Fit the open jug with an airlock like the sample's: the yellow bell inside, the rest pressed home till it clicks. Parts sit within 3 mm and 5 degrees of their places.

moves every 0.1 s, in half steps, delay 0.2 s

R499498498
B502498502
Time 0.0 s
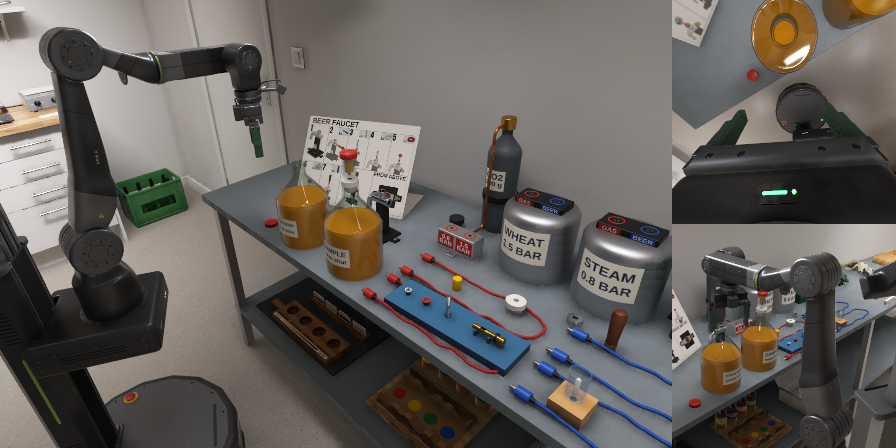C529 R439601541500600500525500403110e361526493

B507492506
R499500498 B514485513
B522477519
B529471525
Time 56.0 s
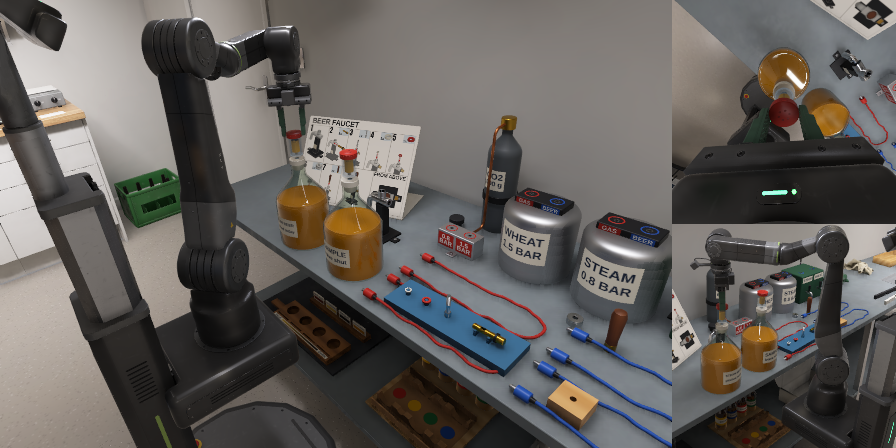C529 R465594545500600495600500499041e428524463

R502510499
R501512497
R499518498
R499522498
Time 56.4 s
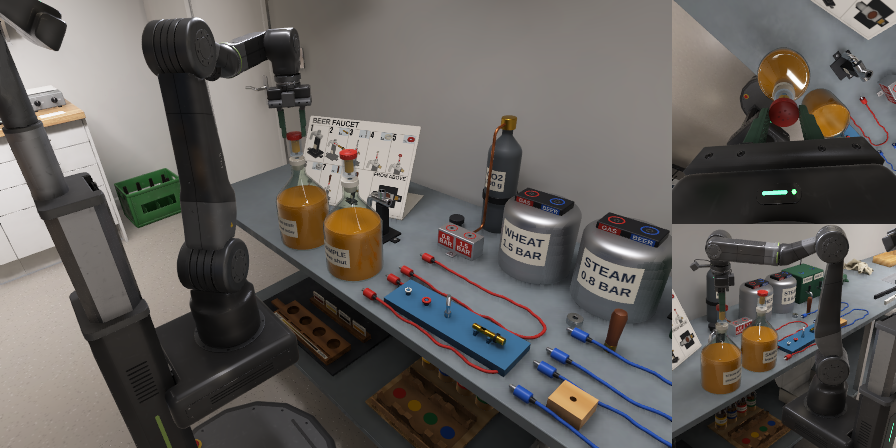C529 R465595545500600495600500499041e428524463

R499524498
R499526498498500501500
hold
hold
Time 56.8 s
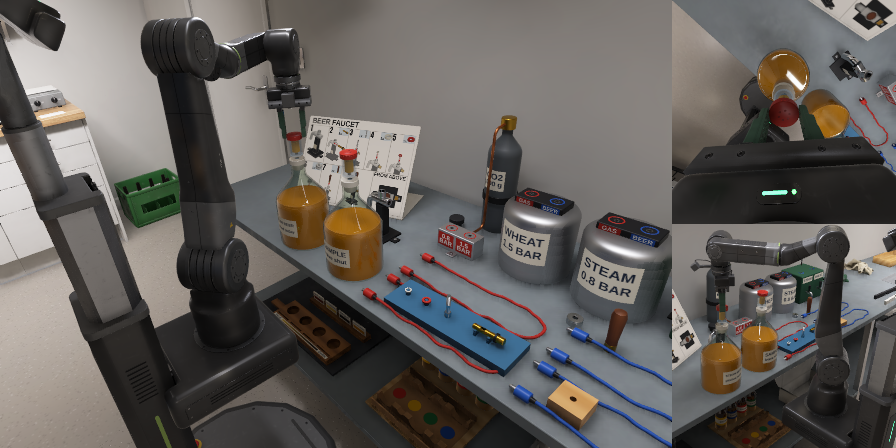C529 R465595545501600496600499499042e428524463

R499514498
R499504498
R499500498
R499498498
R499496498
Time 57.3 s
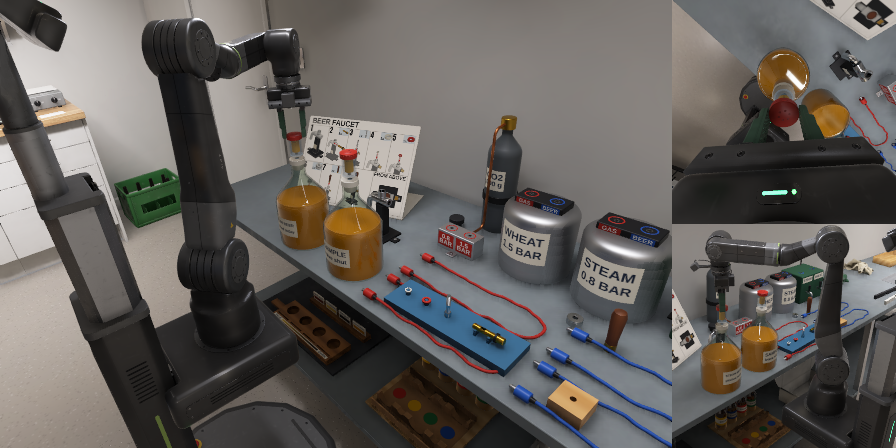C529 R465595545500600495600499499041e428524463

hold
hold
R499498498500500500500
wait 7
R499500498500500500520
hold
hold
hold
hold
hold
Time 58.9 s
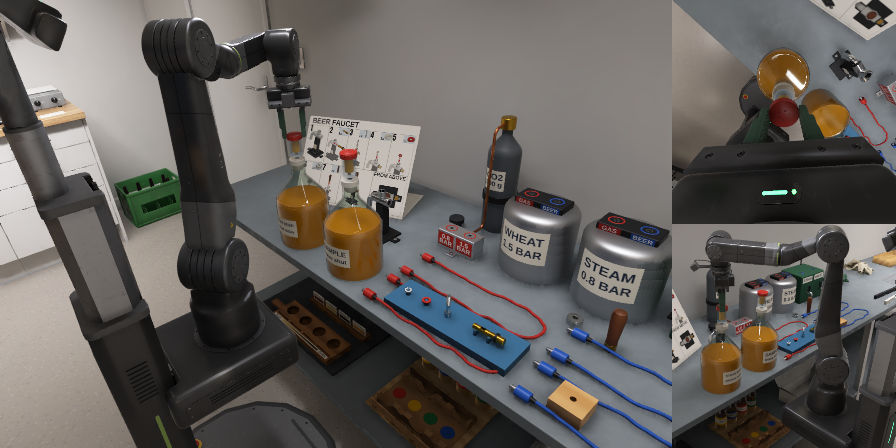C529 R465595545501600495600499500043e428524463

hold
hold
R500472494
R495444487
R488428468
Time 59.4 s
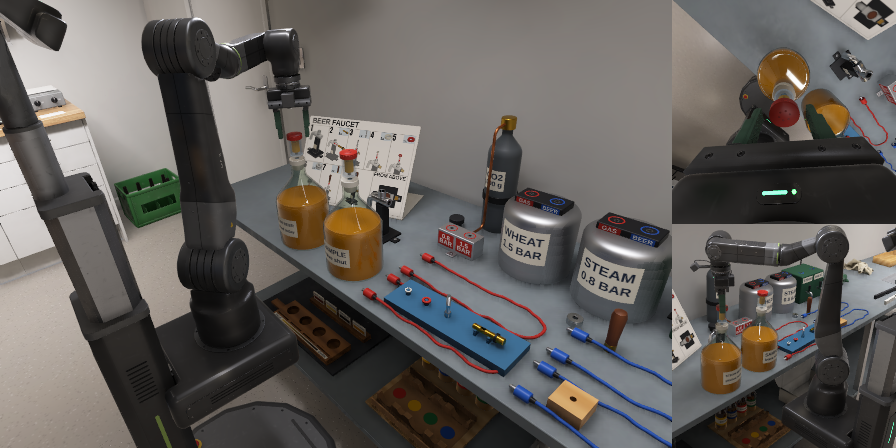C529 R465595544500600495600500500061e428524463

R482430453
R481448450
R484470457
R491486476
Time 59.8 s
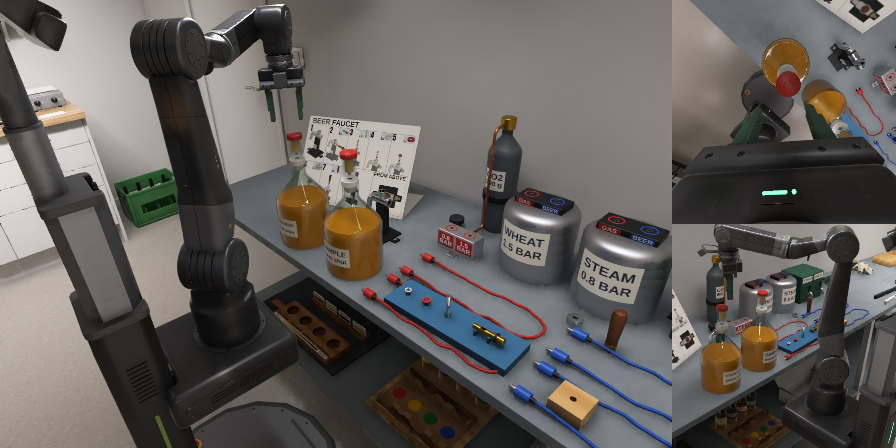C529 R462580537501600495600499499061e426523456

hold
hold
hold
hold
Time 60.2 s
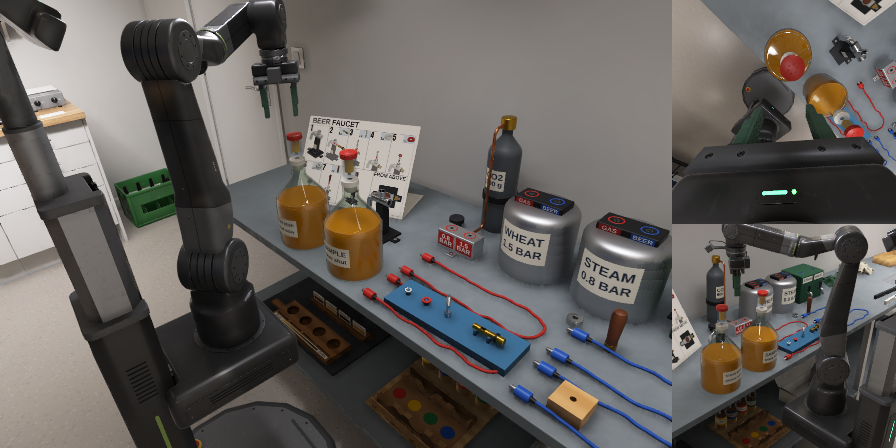C529 R460577533501600495600499499061e425523450

hold
hold
hold
hold
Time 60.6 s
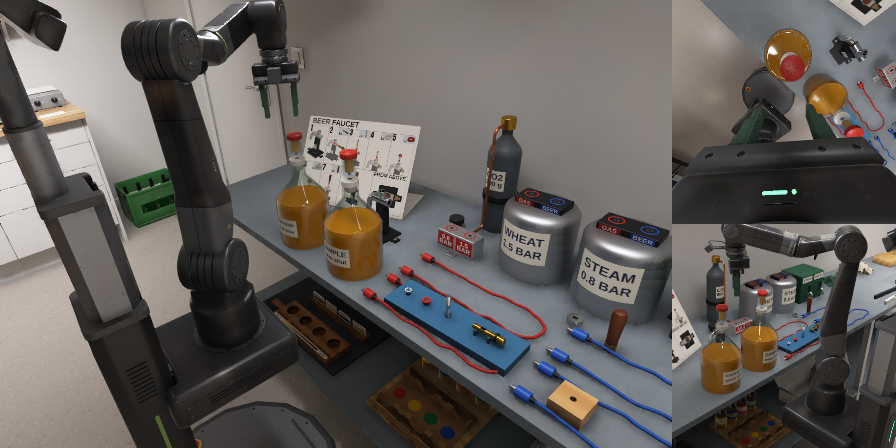C529 R460577533501600495600499499061e425523450

hold
hold
hold
hold
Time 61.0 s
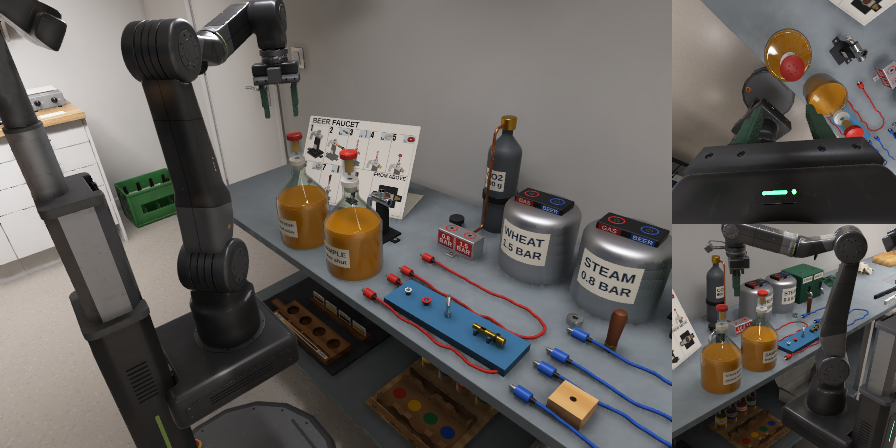C529 R460577533501600495600499499061e425523450

done
